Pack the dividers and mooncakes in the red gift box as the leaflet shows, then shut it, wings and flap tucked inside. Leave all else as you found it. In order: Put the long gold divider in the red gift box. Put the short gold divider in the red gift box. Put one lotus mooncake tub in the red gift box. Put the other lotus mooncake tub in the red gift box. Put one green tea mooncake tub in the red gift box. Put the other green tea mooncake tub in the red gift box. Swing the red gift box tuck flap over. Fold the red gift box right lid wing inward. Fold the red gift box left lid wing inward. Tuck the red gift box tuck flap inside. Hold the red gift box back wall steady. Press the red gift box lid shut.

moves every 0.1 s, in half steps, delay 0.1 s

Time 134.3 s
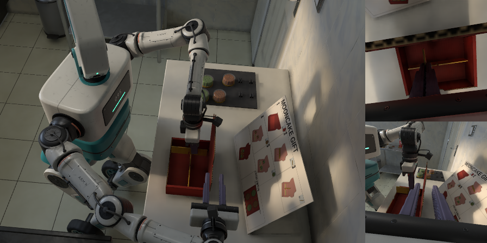C552 R536741388508526596600500492030e464738356 L525787437509600500492501400002e523708513

L509504470
L505500490
hold
hold
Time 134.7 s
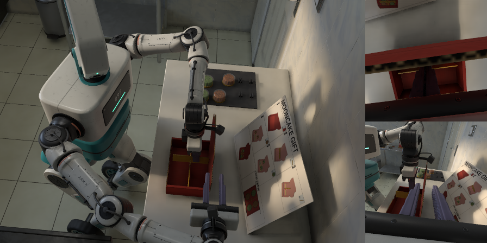C552 R536741388508526596600500492030e464738356 L526787431509600499492500400002e522710505

L501500502
L501504502
L501510502
L500512500e499498496
L502512499
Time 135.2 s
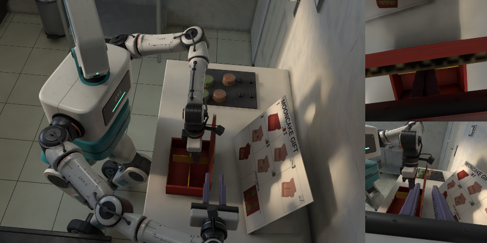C552 R536741388508526596600500492030e464738356 L526789431509600499492500400002e522710506

L502510499
L500512500
L500512500
L500512500
